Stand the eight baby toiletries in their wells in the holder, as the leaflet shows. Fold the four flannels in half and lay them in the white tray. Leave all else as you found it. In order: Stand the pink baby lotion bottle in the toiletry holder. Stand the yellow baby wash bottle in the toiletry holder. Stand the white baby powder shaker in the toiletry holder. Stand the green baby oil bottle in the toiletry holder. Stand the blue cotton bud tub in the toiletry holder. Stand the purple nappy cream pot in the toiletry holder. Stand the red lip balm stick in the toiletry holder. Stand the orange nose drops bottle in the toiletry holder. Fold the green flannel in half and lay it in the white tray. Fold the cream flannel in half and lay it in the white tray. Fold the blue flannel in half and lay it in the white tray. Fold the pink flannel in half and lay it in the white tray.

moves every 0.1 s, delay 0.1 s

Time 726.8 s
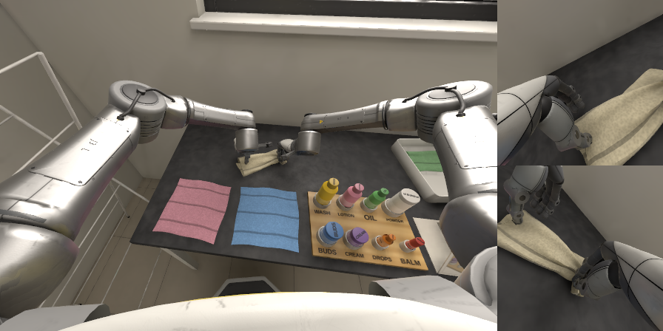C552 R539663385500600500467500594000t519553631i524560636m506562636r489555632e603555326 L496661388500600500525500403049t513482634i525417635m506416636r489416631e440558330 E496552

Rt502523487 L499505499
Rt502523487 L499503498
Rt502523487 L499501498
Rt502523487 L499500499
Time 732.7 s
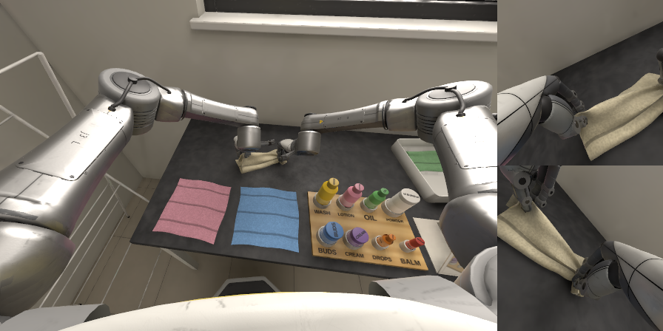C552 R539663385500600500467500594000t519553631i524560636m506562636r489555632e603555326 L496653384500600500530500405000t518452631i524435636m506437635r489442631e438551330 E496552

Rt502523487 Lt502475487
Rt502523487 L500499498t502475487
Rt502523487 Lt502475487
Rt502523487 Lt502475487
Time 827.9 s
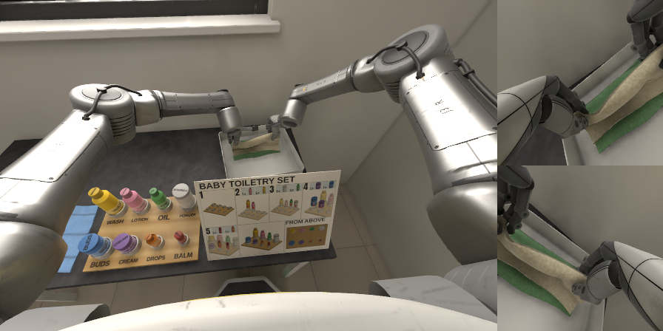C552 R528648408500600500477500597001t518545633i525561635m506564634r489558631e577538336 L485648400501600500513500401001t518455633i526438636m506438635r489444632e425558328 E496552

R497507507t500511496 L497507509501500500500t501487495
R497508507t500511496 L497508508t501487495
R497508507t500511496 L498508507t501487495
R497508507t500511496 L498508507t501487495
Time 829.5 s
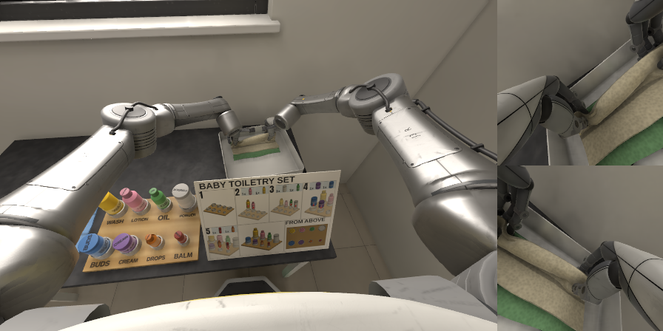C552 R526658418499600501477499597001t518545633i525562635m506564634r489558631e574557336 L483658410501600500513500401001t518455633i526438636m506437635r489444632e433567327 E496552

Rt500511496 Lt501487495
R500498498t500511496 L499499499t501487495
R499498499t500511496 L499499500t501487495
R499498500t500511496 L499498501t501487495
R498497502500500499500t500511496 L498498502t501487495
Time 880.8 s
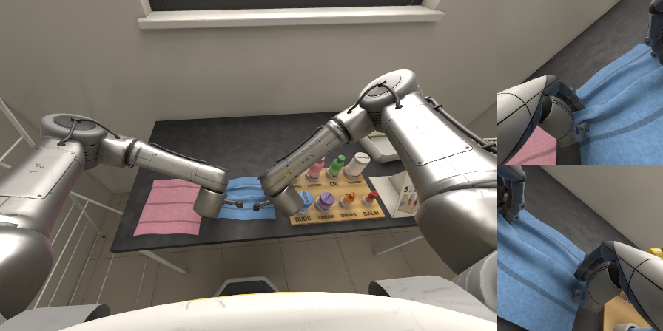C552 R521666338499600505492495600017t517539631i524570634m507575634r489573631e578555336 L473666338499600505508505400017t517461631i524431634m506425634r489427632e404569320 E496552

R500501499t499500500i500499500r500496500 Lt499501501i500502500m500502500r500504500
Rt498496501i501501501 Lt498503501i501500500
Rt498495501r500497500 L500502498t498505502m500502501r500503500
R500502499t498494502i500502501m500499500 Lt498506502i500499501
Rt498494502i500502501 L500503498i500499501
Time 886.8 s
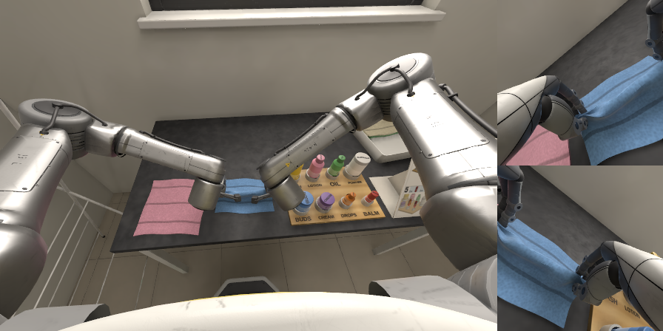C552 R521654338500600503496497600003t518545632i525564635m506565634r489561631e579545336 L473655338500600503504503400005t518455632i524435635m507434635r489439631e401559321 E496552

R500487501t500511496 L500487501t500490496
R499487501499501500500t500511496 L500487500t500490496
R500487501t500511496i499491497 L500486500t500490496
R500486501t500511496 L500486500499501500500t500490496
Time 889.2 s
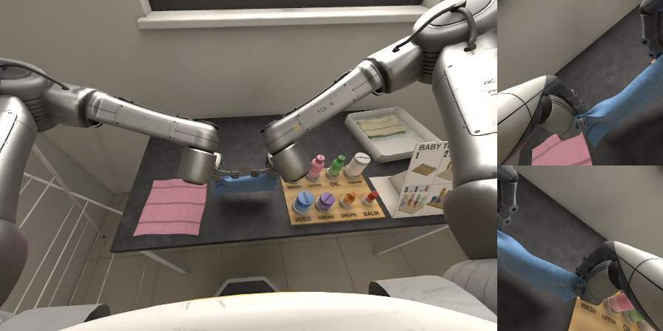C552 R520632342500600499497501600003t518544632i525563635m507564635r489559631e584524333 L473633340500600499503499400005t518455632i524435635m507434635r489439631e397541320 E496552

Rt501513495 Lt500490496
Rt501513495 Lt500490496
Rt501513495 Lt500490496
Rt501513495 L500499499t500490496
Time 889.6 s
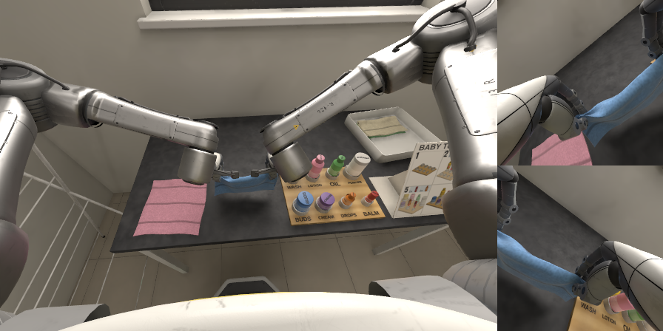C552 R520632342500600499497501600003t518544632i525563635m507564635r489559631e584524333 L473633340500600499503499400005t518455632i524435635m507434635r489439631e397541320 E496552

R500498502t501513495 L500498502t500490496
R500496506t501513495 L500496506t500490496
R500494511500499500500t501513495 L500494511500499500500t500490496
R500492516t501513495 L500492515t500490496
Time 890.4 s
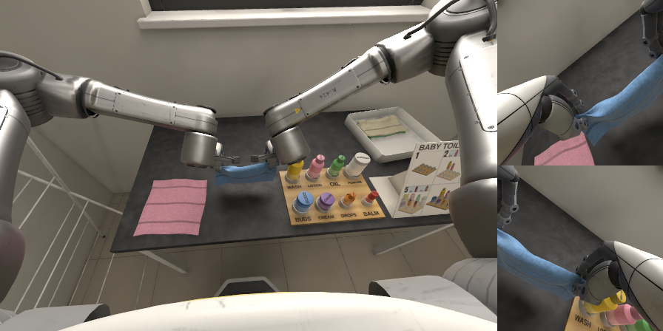C552 R520628354500600498495502600003t518544632i525563635m507564635r489559631e586518331 L473628351500600498505498400005t518455632i524435635m507434635r489439631e397537320 E496552

R500488524t501513495 L500488522499499500500t500490496
R500488524499499500500t501513495 L500488523t500490496
R500489524499499500500t501513495 L500489523500499500500t500490496
R501490525499499501500t501513495 L501490522499498499500t500490496
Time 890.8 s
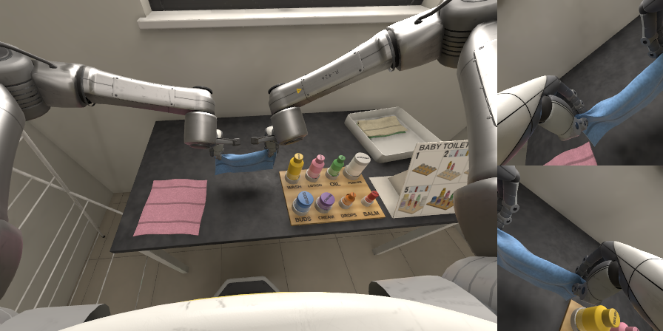C552 R520623366501600496493504600003t518544632i525563635m507564635r489559631e587515330 L473623363499600496507496400005t518456632i524435635m507434635r489439631e398534320 E496552

R505491524499499501500t501513495e501496498 L505491521t500490496
R509493522499498500500t501513495 L509493520499499500500t500489496
R512494521498498500500t501513495 L513494519498499500500t500489496
R516496520498499500500t501513495 L516495518498498500500t500489496
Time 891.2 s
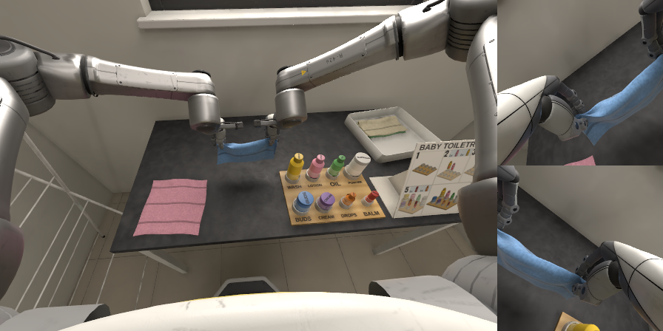C552 R522620375501600494491506599002t518544632i525563635m507564635r489559631e589513328 L476620371500600493509493401005t518456632i524435635m507434635r489439631e403533322 E496552

R518497520498499500500t501513495 L517496518498498500500t500489496
R518497520498498500500t501513495 L518497518498498499500t500489496
R517496520498498500500t501513495 L517497517498499499500t500489496
R517496520498498500500t501513495 L517497517499499500500t500489496
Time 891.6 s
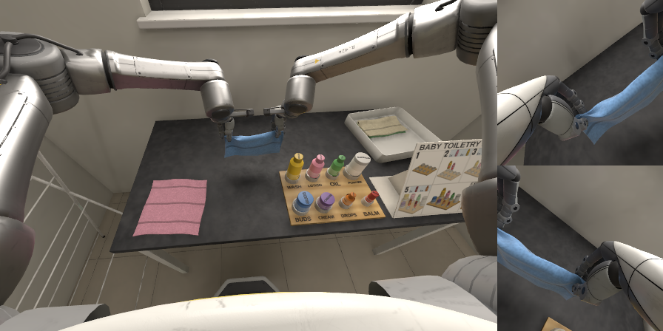C552 R531618386502599489488511599002t518544632i525563635m507564635r489559631e593515327 L484619380501599489511489401005t518456632i524435635m507434635r489439631e411535326 E496552

R515497517498499500500t501513495 L515496515499498500500t500489496
R512498514499499500500t501513495 L513497512499498499500t500489496
R508497510499499500500t501513495 L509498508t500489496
R505498506t501513495 L504498505500500500500t500489496
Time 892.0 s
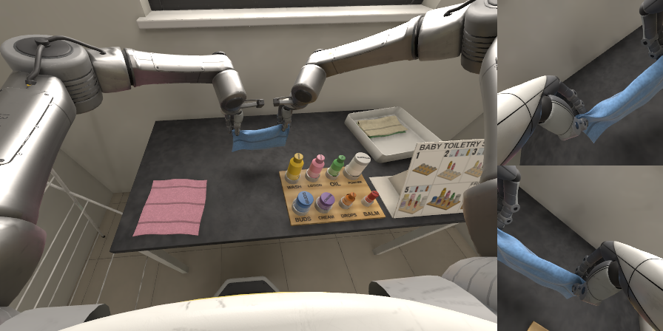C552 R536618392502599487486514598002t518544632i525563635m507564635r489559631e596518326 L490618386502599487514487402005t518456632i524435635m507434635r489439631e418537328 E496552

R502499502t501513495 L501498502500500500500t500489496
Rt501513495 Lt500489496
Rt501513495 Lt500489496
Rt501513495 Lt500489495
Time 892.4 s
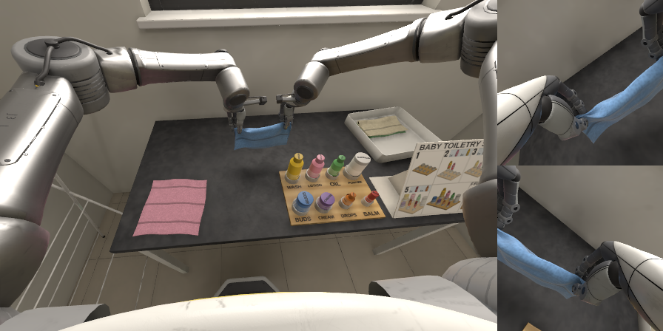C552 R537618393502599486486514598002t518544632i525563635m507564635r489559631e597519327 L491618387501599487514487402005t518456632i524435635m507434635r489439631e420537328 E496552

Rt501513495 Lt500489495i499509497
Rt501513495 Lt500489496
R499498498t501513495 Lt500489496
Rt501513495 Lt500489496
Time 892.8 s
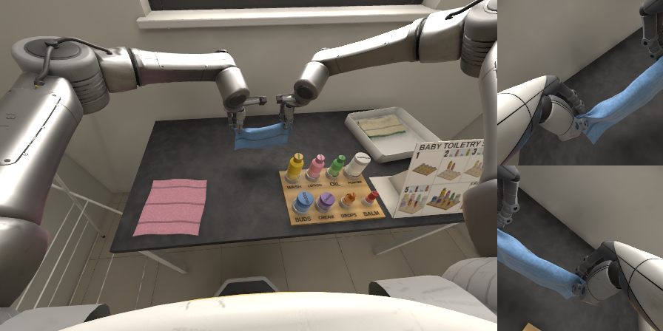C552 R537618393502599487486514598002t518544632i525563635m507564635r489559631e597518326 L491618387501599487514487402005t518456632i524436634m507434635r489439631e419537328 E496552

Rt501513495 Lt500489496
R499499498t501513495 Lt500489496
Rt501513495 Lt500489496
Rt501513495 Lt500489496
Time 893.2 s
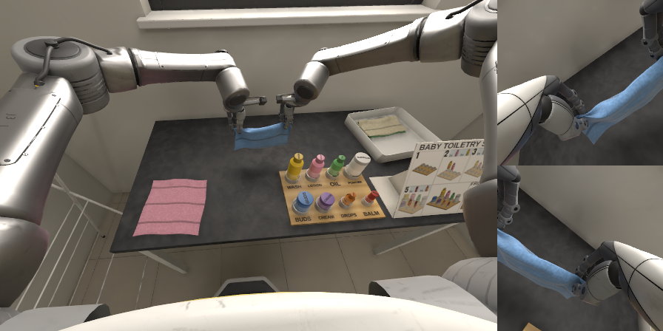C552 R537618393502599487486514598002t518544632i525563635m507564635r489559631e597518326 L491618387501599487514487402005t518456632i524436634m507434635r489439631e419537328 E496552

Rt501513495 Lt500489496
Rt501513495 Lt500489496
Rt501513495 Lt500489496
Rt501513495 Lt500489496 B500497500
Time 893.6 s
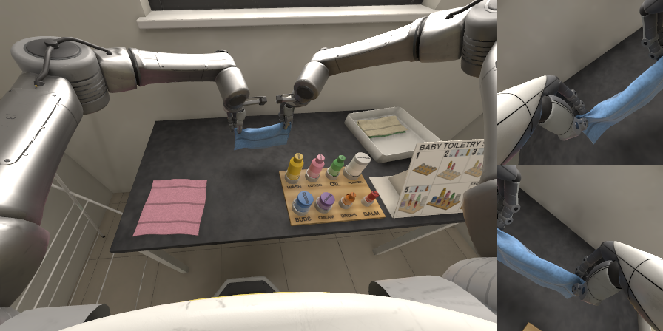C552 R537618393502599487486514598002t518544632i525563635m507564635r489559631e597518326 L490618387501599487514487402005t518456632i524436634m507434635r489439631e419537328 E496552

Rt501513495 Lt500489496 B501491500
Rt501513495 Lt500489495 B503485500
Rt501513495 Lt500489495 B504479500
Rt501513495 Lt500489496 B504473500
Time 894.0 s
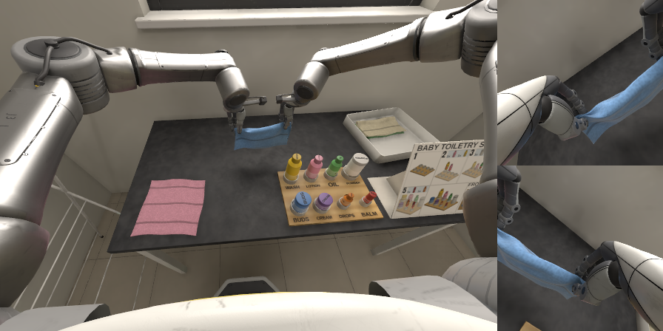C552 R537617393502599487486513598002t518544632i525563635m507564635r489559631e599518327 L491617387502599487514487402005t518456632i524436634m507434635r489439631e422537329 E496552

Rt501513495 Lt500488496 B505467500
Rt501513495 Lt501488496 B506462500
Rt501513495 Lt500488496 B506457500
Rt501513495 L501499499t500489495m500505498 B507452500
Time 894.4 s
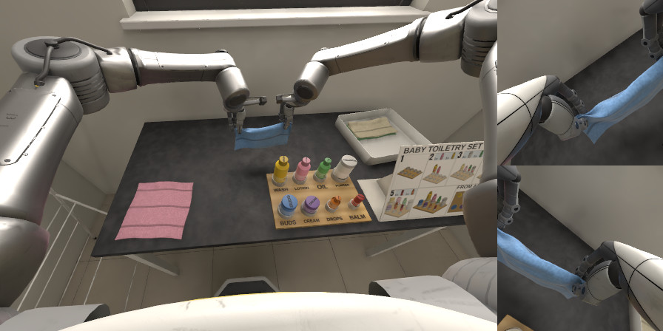C552 R537618393502599487486514598002t518544632i525563635m507564635r489559631e600518327 L491618387502599487514487402005t518456632i524436635m507434635r489439631e423537329 E496552

Rt501513495 Lt501488495 B508448501
Rt501513495 Lt501488495r500501500 B509444501
Rt501513495 Lt501488495 B509441500
Rt501513495 Lt501488495 B510437500
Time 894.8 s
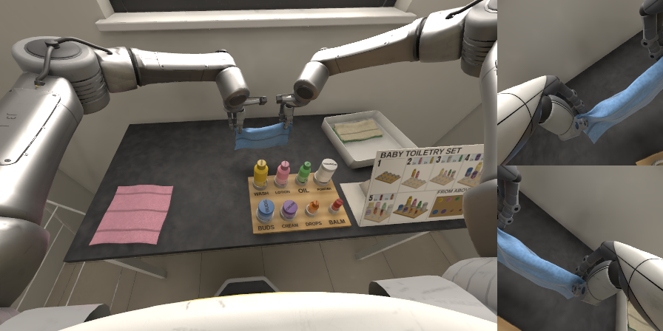C552 R537618393502599487486514598002t518544632i525563635m507564635r489559631e597518327 L491618387502599487514487402005t518456632i524436635m507434635r489440631e420537328 E496552

Rt501513495 Lt501488496 B510434500
Rt501513495 Lt501488496 B510433500
Rt501513495 Lt501488495 B510432500
Rt501513495 Lt501488495 B511431500
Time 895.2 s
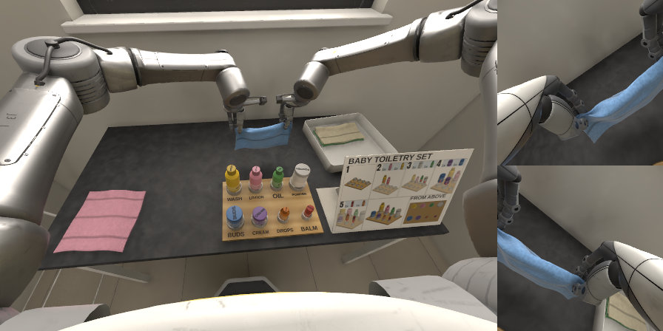C552 R537618393502599487486514598002t518544632i525563635m507564635r489559631e600518327 L491618387501599487514487402005t518456632i524435635m507434635r489440631e423537329 E496552

Rt501513495 Lt501488495 B511430500
Rt501513495 Lt501488495 B511430500
Rt501513495 Lt501488495 B510431500
Rt501513495 Lt501488495 B510433501
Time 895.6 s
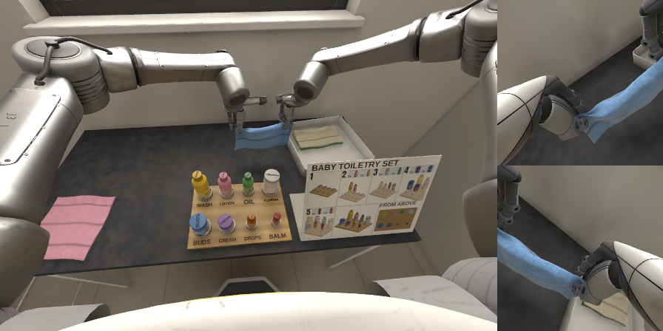C552 R537618393502599486486514598002t518544632i525563635m507564635r489559631e597518326 L491618387501599487514487402005t518456632i524436635m507434635r489440631e419537328 E496552

Rt501513495 Lt501488495 B510435501
Rt501513495 Lt501488495 B510437500
Rt501513495 Lt501488495 B509441500
Rt501513495 Lt501488495 B508444500
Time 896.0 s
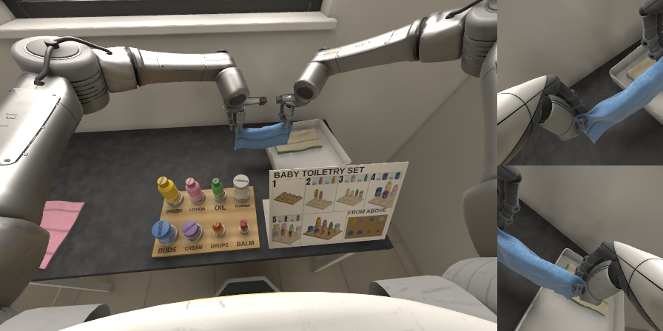C552 R537618393502599487486514598002t518544632i525563635m507564635r489559631e599518327 L490618387501599487514487402005t518456632i524436635m507434635r489440631e422537329 E496552

Rt501513495 Lt501488495 B508448500
Rt501513495 Lt501488495 B508452500
Rt501513495 Lt501488495 B507457500
Rt501513495 Lt501488496 B506461500
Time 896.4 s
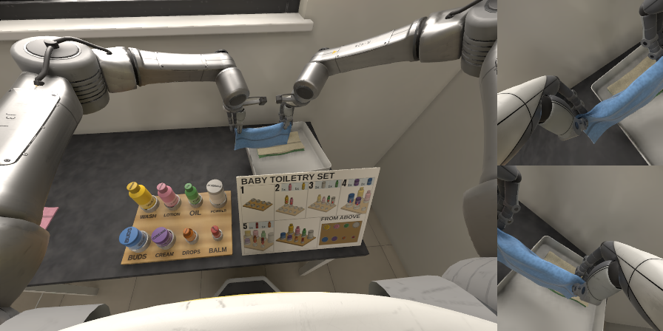C552 R537618393502599487486514598002t518544632i525563635m507564635r489559631e596518326 L490618387501599487514487402005t518456632i524436635m507434635r489440631e419537328 E496552

Rt501513495 Lt501488496 B505467500
Rt501513495 Lt501488495 B504473500
Rt501513495 Lt501488495 B503479500
Rt501513495 Lt501488495 B502485500
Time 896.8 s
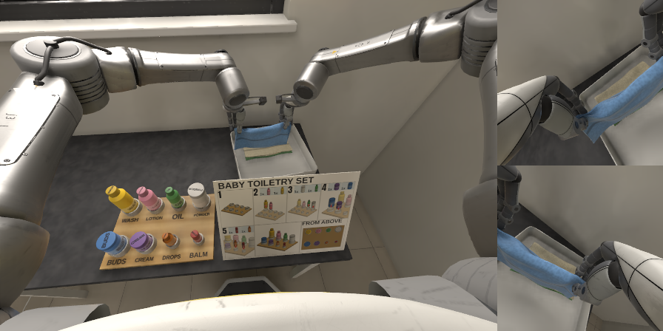C552 R536618393502599487486514598002t518544632i525563635m507564635r489559631e596518326 L490618387501599487514487402005t518456632i524436635m507434635r489440631e418537328 E496552

Rt501513495 Lt501488495 B501491500
Rt501513495 Lt501488495
Rt501513495 Lt501488495
Rt501513495 Lt501488495
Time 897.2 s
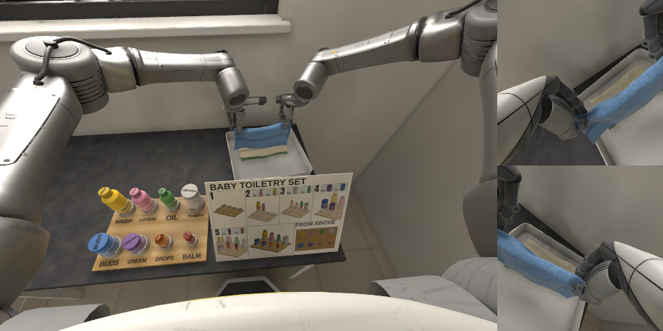C552 R536618393502599487486514598002t518544632i525563635m507564635r489559631e596518326 L490618387501599487514487402005t518456632i524436635m507434635r489440631e419537328 E496552

Rt501513495 Lt501488495
Rt501513495 Lt501488495
Rt501513495 Lt501488495
Rt501513495 Lt501488495
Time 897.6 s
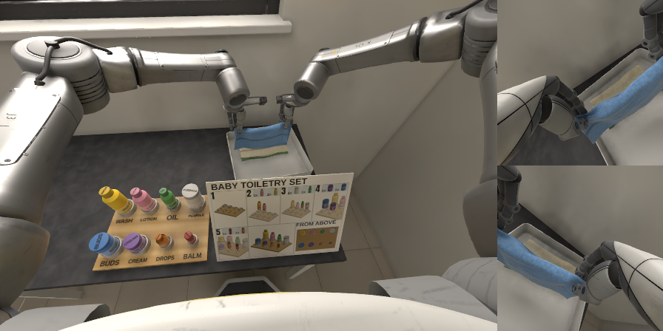C552 R537618393502599487486514598002t518544632i525563635m507564635r489559631e597518326 L491618387501599487514487402005t518456632i524436635m507434635r489440631e420537328 E496552

Rt501513495 Lt501488495
Rt501513495 Lt501488495
Rt501513495 Lt501488495
Rt501513495 Lt501488496
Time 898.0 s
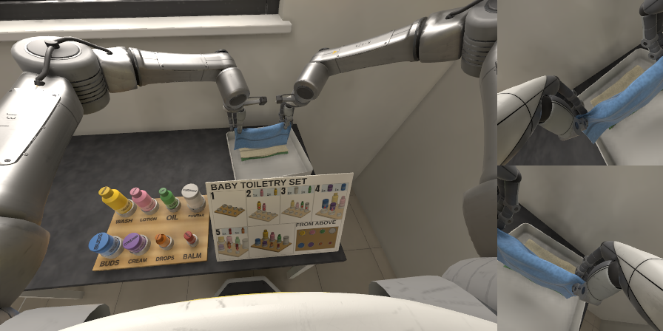C552 R537618393502599487486514598002t518544632i525563635m507564635r489559631e597518326 L491618387501599487514487402005t518456632i524436635m507434635r489440631e420537328 E496552

Rt501513495 Lt501488496
Rt501513495 Lt501488495
Rt501513495 Lt501488495
Rt501513495 Lt501488495
R500500497t501513495 L500500497t501488495
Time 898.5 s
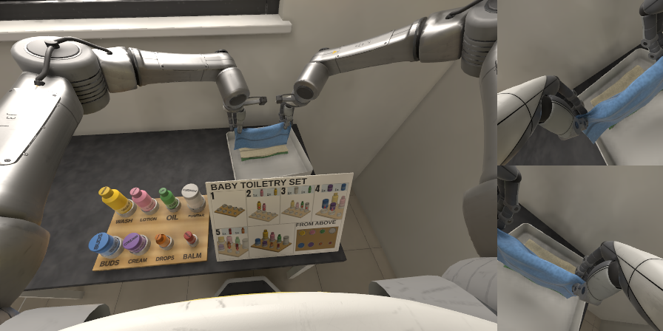C552 R537618393502599487486514598002t518544632i525563635m507564635r489559631e597518326 L491618387501599487514487402005t518456632i524436635m507434635r489440631e420537328 E496552

R501501495t501513495 L501501495t501488495
R503502493499499500500t501513495 L503503492499499500500t501488495
R505503491t501513495 L505504489t501488495
R506505489498498500500t501513495 L507505487498499499500t501488495
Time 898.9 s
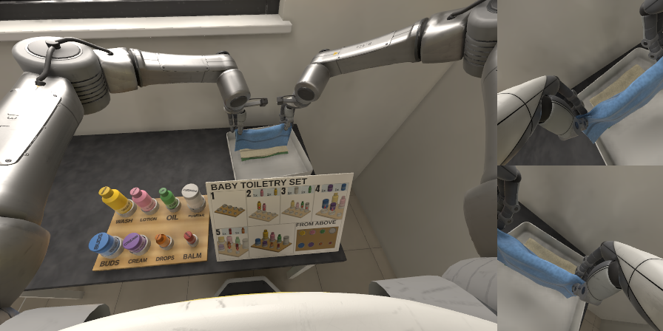C552 R538619391502599486486514598002t518544632i525563635m507564635r489559631e599518326 L492619385502599486515486402005t518456632i524436635m507434635r489440631e420537328 E496552

R507506488498498499500t501513495 L508506485498498499500t501488495
R507506488498498499500t501513495 L507506485498498500500t501488495
R507507487498499500500t501513495 L507506485498498500500t501488495
R507507487497499500500t501513495 L507506484497498499500t501488495
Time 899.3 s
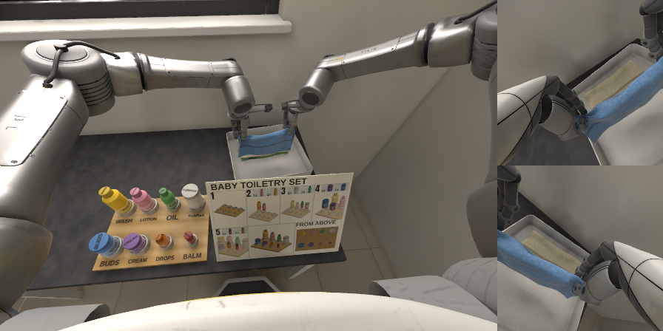C552 R541622387503599483483517597002t518544632i525563635m507563635r489559631e602519324 L495622379503599483517483403005t518456632i524436635m507434635r489440631e422539329 E496552

R507506487497498499500t501513495 L508506484t501488496
R506506487498498499500t501513495 L508506485498499500500t501488496
R506506487498498500500t501513495 L507506485498498500500t501488496
R506507488498499500500t501513495 L506507485498498499500t501488495
